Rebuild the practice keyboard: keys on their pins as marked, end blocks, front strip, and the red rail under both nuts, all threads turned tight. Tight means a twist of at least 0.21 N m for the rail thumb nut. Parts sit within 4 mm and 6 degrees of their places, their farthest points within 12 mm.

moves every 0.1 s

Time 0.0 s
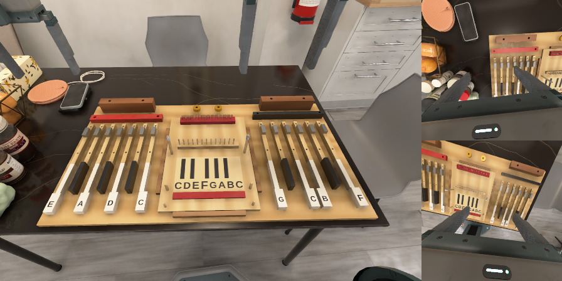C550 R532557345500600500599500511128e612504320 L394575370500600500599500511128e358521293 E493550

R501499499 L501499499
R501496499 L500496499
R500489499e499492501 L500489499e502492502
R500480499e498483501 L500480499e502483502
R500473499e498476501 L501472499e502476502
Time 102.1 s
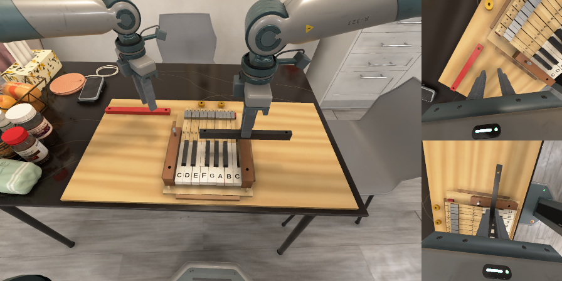C551 R520607339500600501496501400013e600515324 L448614378500600500565500424034e380535327 E502551

R452505446 L476506522500526500500e498508500
R453510447 L476508522501525500500
R455514449 L476508522501525501500
R462520456e448504514 L477509523501525501500
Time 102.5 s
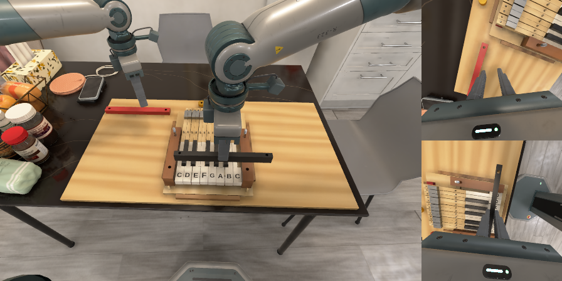C551 R504609322500600501496501400013e583512329 L440616385500600499540499408034e379538327 E502551

R471525467e457508512 L477511523501526501500
R482526479e471515511 L477513522500525500500
R492523488e484515508 L478515521500525500500
R498516494e494514506 L481518519501522500500
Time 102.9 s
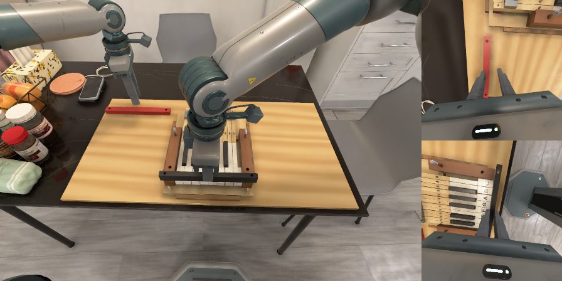C551 R497618314500600500496500400013e572515333 L433621393500600499513499401034e380542327 E502551

R500509497e497508503 L485523515501518500500
L489524510501512501500
L494522505
L498515502
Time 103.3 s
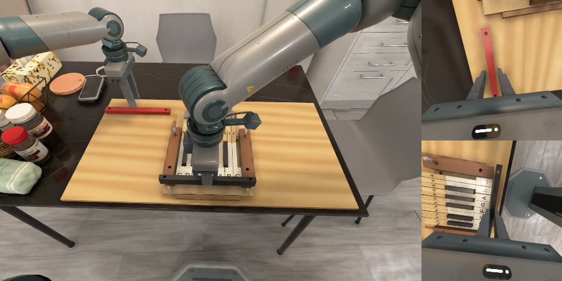C551 R496620313500600500496500400013e571517333 L428629397500600499496499400034e380546328 E502551

L500508500
hold
hold
hold
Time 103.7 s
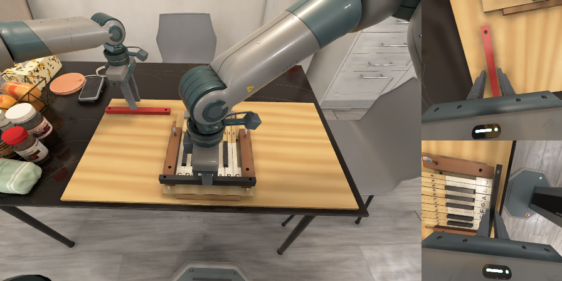C551 R496620313500600500496500400013e571517333 L428631398500600500496500400034e380548328 E502551

hold
hold
R502499499 L501498499
L502498499
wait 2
R501499500
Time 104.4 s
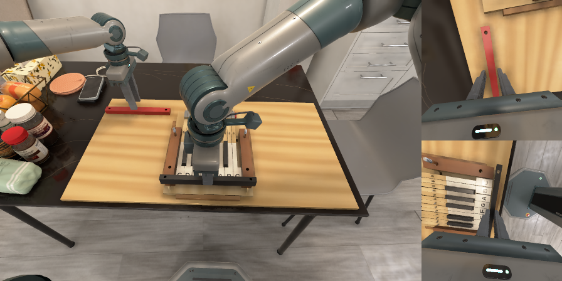C551 R497620313500600500496500400013e571517333 L428631398500600500496500400034e381547329 E502551

hold
hold
hold
hold
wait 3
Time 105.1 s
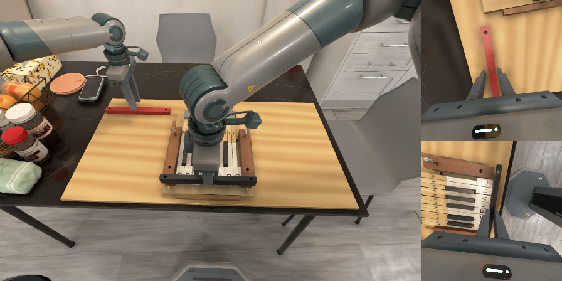C551 R497620314500600500496500400013e571517333 L428631398500600500496500400034e381547329 E502551

R501500499 L501501498500500500503
R501501499 L501504498
R501503499 L501510498
R501506499 L501514499
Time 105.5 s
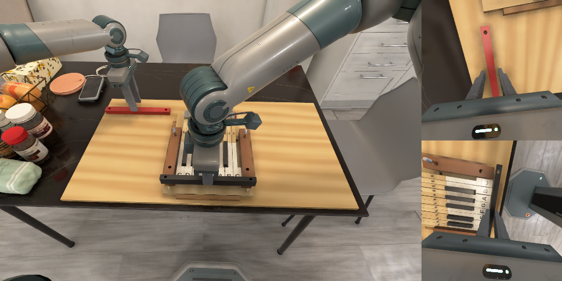C551 R497621314500600500496500400013e571517333 L428633397500600500496500400037e380548329 E502551

R501510499 L501516499
R501513499 L501516498
R500515499 L501513498
R500515498 L501509499
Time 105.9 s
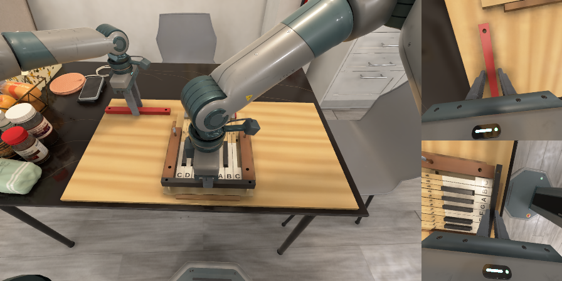C551 R497625313500600500496500400013e570520334 L428638397500600500496500400037e381551329 E502551

R500516498
R501515499
R501513499
R501511499
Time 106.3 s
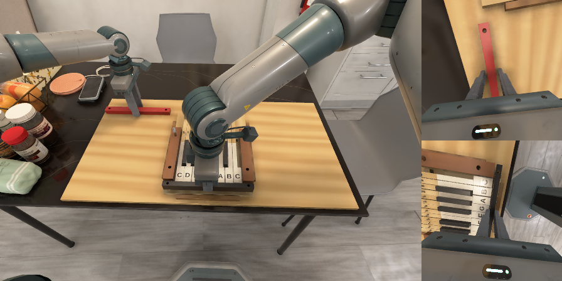C551 R497630313500600500496500400013e569524336 L428639397500600500496500400037e381552329 E502551

hold
R501504499
hold
hold
hold
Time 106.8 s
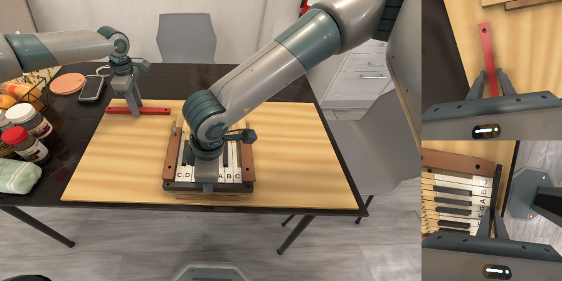C551 R497631313500600500496500400013e569525336 L428639397500600500496500400037e381552329 E502551

R501500499500500500510 L501499499500500500463
R501500499500500500506
hold
hold
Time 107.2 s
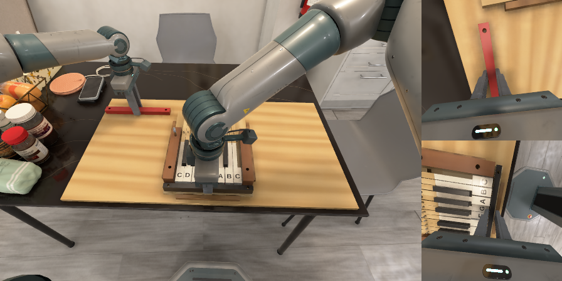C551 R497631313500600500496500400019e569526336 L428639397500600500496500400023e381552329 E502551

R501498499 L501497499
R501492499e502501499 L501492499e502495501
R501484499e503487496 L502484498e501491501
R503475500 L509471494e501485500
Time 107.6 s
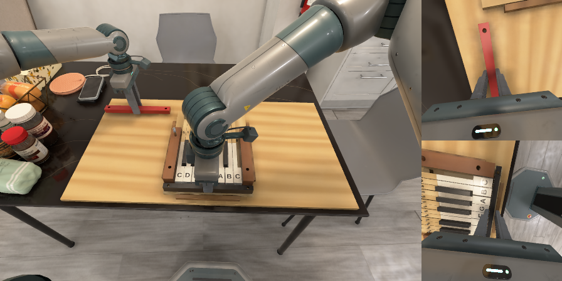C551 R497629313500600500496500400019e569525336 L429637397500600500496500400023e381551329 E502551

R507468504 L518461488e502480500
R521470513 L531456481e505476501
R536475524 L541458474
R549481532 L549462470
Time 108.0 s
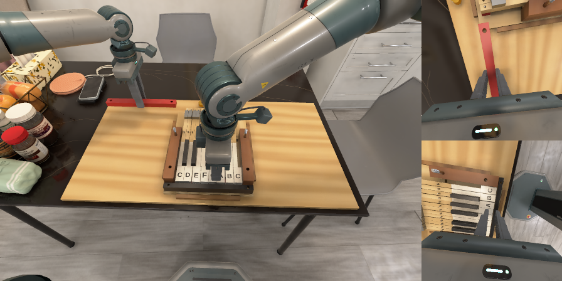C551 R504619319500600500496500400019e578517332 L439623391500600500496500400023e382543329 E502551

R556487538 L553467468
R559492539e564504480 L555471466
R560495540 L556475465
R560497540 L556477465e525484511
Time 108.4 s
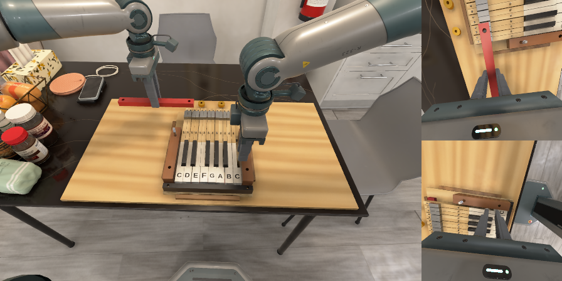C551 R522617332499600500496500400019e599518326 L456615380499600500496500400023e386538331 E502551

R560498540 L557480464e529484512
R560500541 L558482464e532486513
R560500541 L558484464e534487513
R560501541 L558487464e538490514
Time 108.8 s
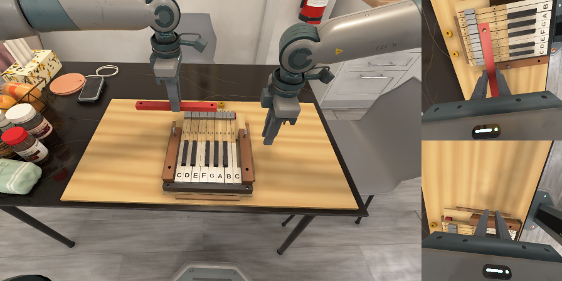C551 R542617345499600500496500400019e616522318 L475609369499600500496500400023e396532335 E502551

R558502539 L558490464e542491514
R553502535 L557495465e542493513
R545502530 L552500467e541496512
R533502522 L540509474
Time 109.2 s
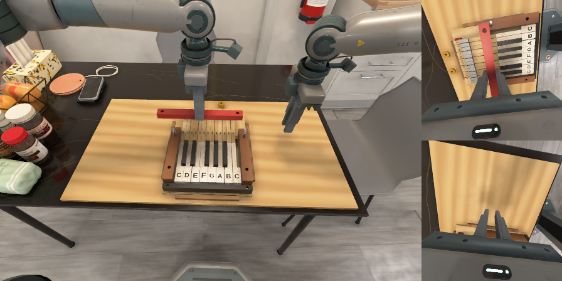C551 R558618357499600500496500400019e625525311 L492608358499600500496500400023e409529339 E502551

R522501515 L527516482
R512500508 L514518489
L506516494
R501498501 L501510497
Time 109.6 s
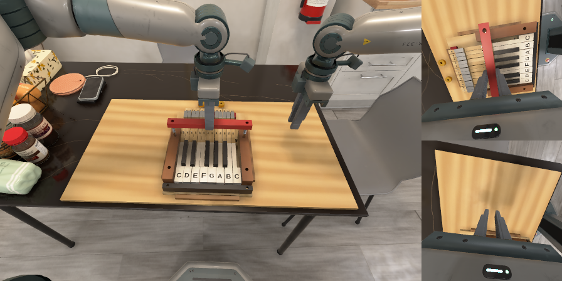C551 R563619359499600500496500400019e628527309 L498614355499600500496500400023e415531341 E502551

hold
hold
hold
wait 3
R497499499 L498499500
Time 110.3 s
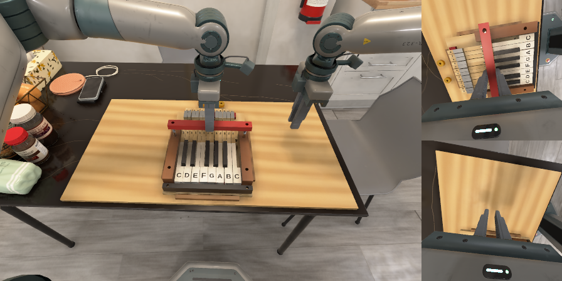C551 R563618360500600500496500400019e628527310 L498615354500600500496500400023e415532341 E502551

L497499500
hold
L498499499
hold
hold
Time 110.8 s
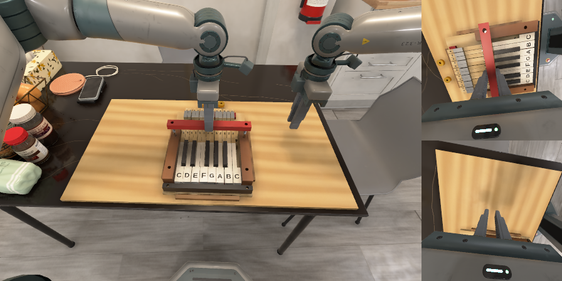C551 R563618360500600500496500400019e628527310 L497615355500600500496500400023e415533341 E502551

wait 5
L500500499
L500501498
L500503498
L500505498
L500507499
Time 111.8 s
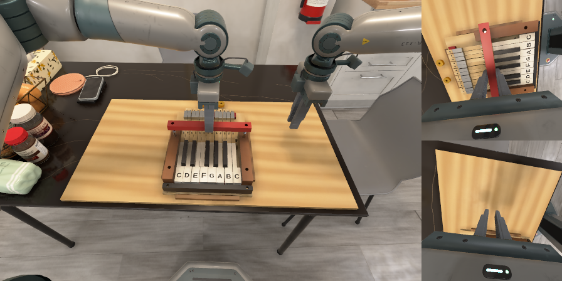C551 R563618360500600500496500400019e628527310 L497616354500600500496500400023e415533341 E502551

L500509499
L499510499
L499511499
L500508500
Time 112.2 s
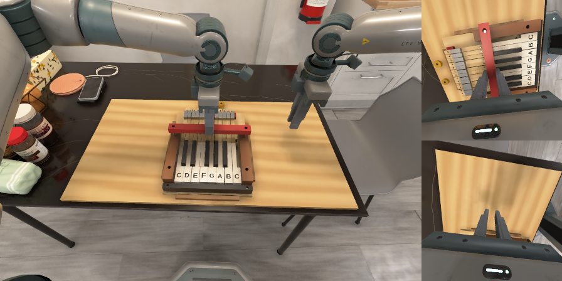C551 R563618360500600500496500400019e628527310 L498619354500600500496500400023e415535342 E502551

L501505501
L501502501
L500501500
L498501498
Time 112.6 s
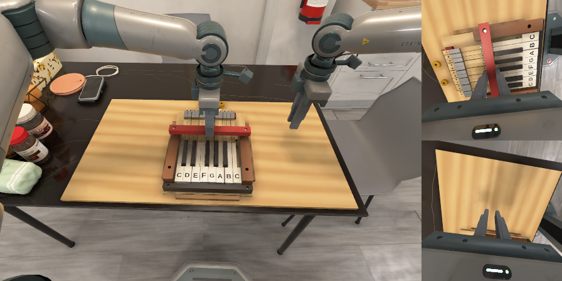C551 R563618360500600500496500400019e628527310 L498620355500600499496499400023e416536342 E502551

L496501496
L496502496
L497503497
L499505499
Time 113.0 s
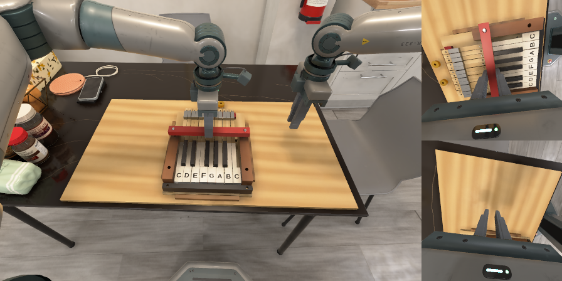C551 R562619360500600500496500400019e628527310 L497621354500600500496500400023e415537342 E502551

L500508500e503503501
L501510500e505506502
L501508500e502504501
hold
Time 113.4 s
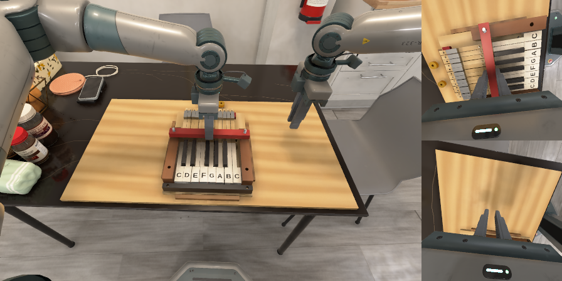C551 R563618360500600500496500400019e628527310 L497624354500600500496500400023e416538342 E502551

L499502499
L499500499
hold
hold
R499499499500500500521 L499499499500500500510
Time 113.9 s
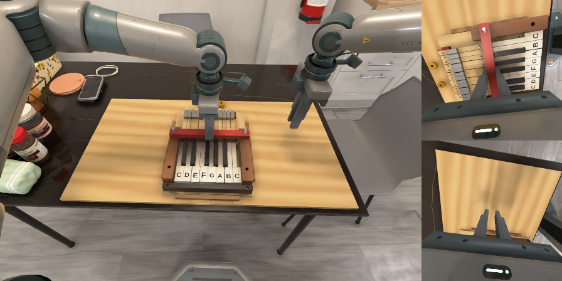C551 R563618360500600500496500400019e628526310 L498624354500600500496500400023e416538342 E502551

L499499499500500500507
hold
hold
R497499501500498500500 L499495499
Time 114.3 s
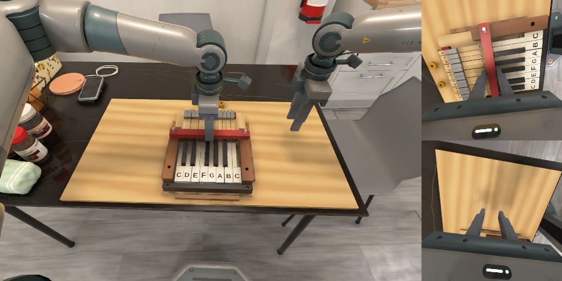C551 R562618360499600500496500400040e628526310 L497624354500600500496500400030e416538342 E502551

R493498504500496500500 L499489499
R485498511500492499500 L499478499
R475498520500487499500 L499468499
R466498528500482499500e463500529 L490464501
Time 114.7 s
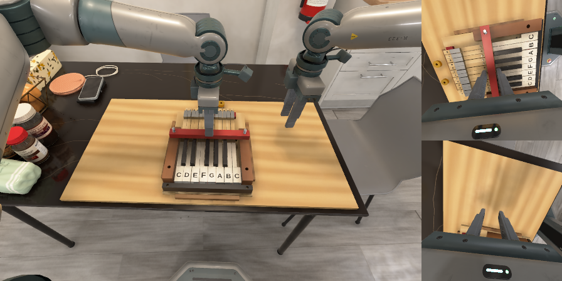C551 R557618364500600500506500400040e623527313 L497617354500600500496500400030e415535342 E502551

R460498533501478500500 L475469503
R457499535501476500500 L457478505
R455499536501475500500 L442488507e449498483
R455500536500475500500 L433496508e442503479
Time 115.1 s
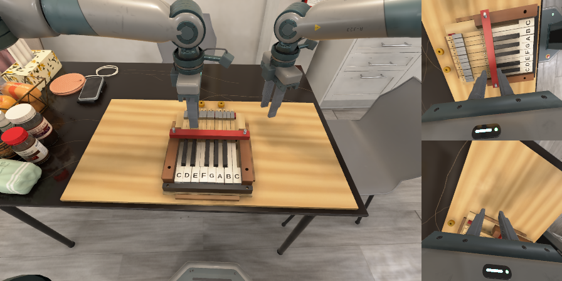C551 R544618376500600500533500406040e610528323 L484611357500600500496500400030e404531338 E502551

R455500537501475500500 L429502509e441506476
R455502536501476500500 L429506509e443509474
R456502536501476500500 L429508509e445511472
R456504536501476500500 L429510509e449512471
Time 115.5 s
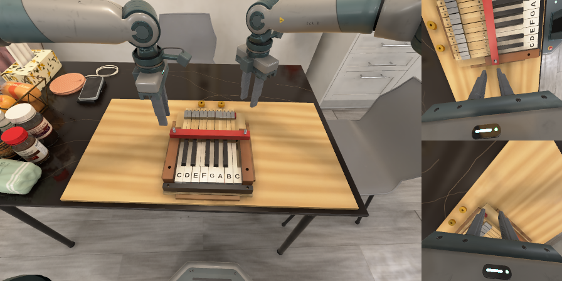C551 R530619388500600499557499418040e594532332 L461613360500600500496500400030e385533329 E502551

R456505537501475500500 L430511509e452513470
R457507536501475500500 L434511509e456513470
R458510535501476500500 L442510507e463513473
R464516531501479500500 L454508505e473510479
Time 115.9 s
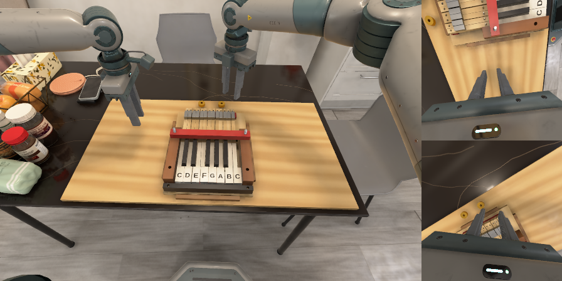C551 R516622401500600499578499437040e575538338 L440617363500600500496500400030e370537319 E502551

R472521524501484500500 L468506503e483507486
R483524515501490500500 L480503502e492504493
R492521508 L491501501
R498515503
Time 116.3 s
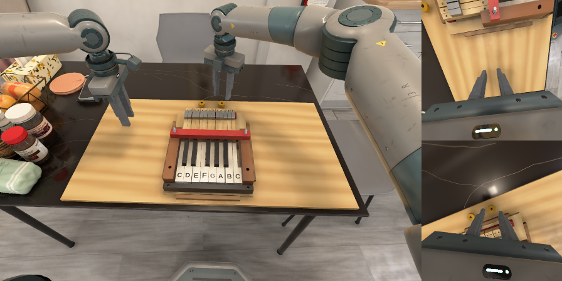C551 R510629406501600500584499446040e563546340 L433618364500600500496500400030e365538315 E502551

R500508500501499500500
hold
hold
hold
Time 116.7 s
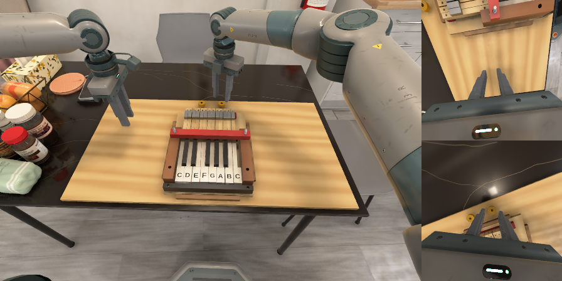C551 R510630406501600500585499447040e562547340 L433618364500600500496500400030e365538315 E502551

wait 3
R502499499 L502499499
R503499498 L503499499
R504499498
hold
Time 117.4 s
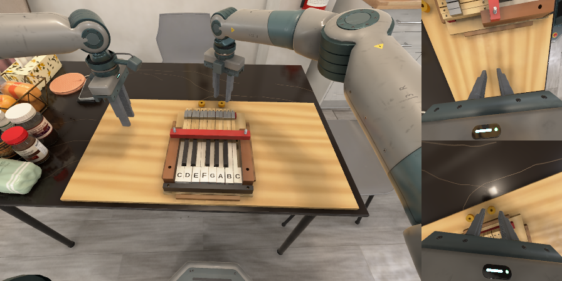C551 R510630406501600500585500447040e563547340 L434618364500600500496500400030e365538315 E502551

hold
hold
R500501499
R500504500500500501500
R500510500
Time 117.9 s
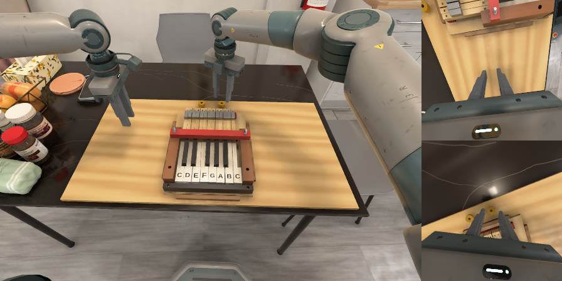C551 R510631406501600500585500447040e563547340 L434618364500600500496500400030e365538315 E502551

R501515500
R501518499
R501518498
R501514498
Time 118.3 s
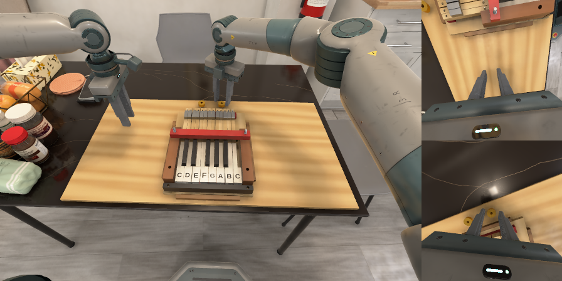C551 R510636406500600500585500447040e562551340 L434618364500600500496500400030e365538315 E502551

R501509499
hold
hold
hold
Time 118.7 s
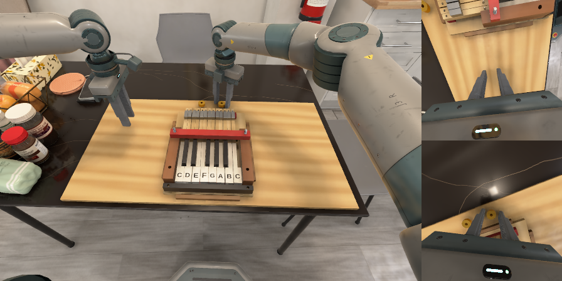C551 R510639406500600500585500447040e562552340 L434618364500600500496500400030e365538315 E502551

hold
R500499498500500500460 L501498499500500500510
hold
hold
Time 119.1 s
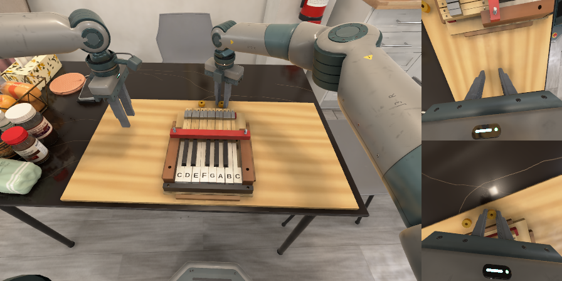C551 R510639406500600500585500447025e562553340 L434618364500600500496500400040e365538315 E502551

R501499499
R501498499 L501499499
R501493499 L504499501501498500500
R501485497500499501500 L508499504500495500500
R504473490500494501500 L515499510500490500500
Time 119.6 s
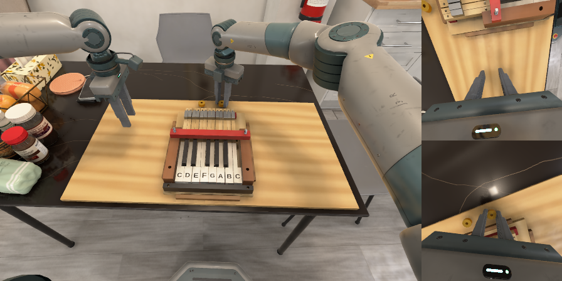C551 R510638406500600500585500447025e562552340 L434618365500600500498500400040e366538316 E502551

R506464481500489500500 L522498515500485500500
R510461473500483500500 L529498519500481500500
R511464466500480500500 L532498522501478500500
R512469463499478500500 L533498524501477500500
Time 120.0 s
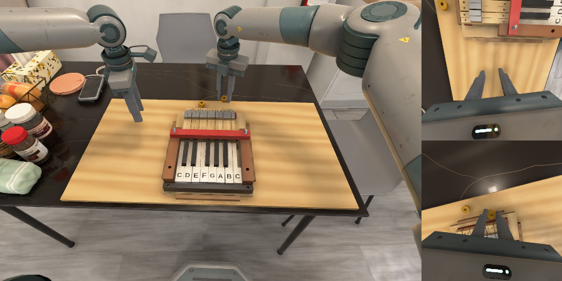C551 R512626399500600501592501461025e572543339 L442618371500600499517499401040e374538322 E502551

R511473461499477500500e531477492 L534499524501476500500e536497525
R511476461499476500500 L534499524500476500500
R511478461499476500500 L534499524500477500500
R512481461499476500500 L534500525501477500500
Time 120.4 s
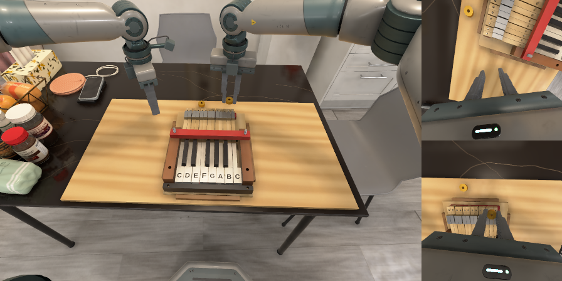C551 R516619387500600501599500487025e583535336 L453618379500600499543499410040e385537330 E502551

R512482461499476500500 L534500525501477500500
R512484461499476500500 L534501524501476500500
R512484461500476500500 L534501524501476499500
R511486461500476500500 L534501524501476499500e541502517
